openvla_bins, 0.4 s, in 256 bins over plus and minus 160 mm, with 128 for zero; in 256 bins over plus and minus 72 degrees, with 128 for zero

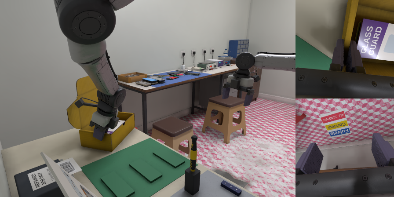R 396 4 897, -8 95 31, 59 30 -75, 94. L -176 132 735, -33 86 40, 33 -29 90, 9. Base. Camera 403, -2 -95 -30

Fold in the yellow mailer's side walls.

128 128 128 128 128 128 255 111 129 126 129 163 138 1 128 128 128
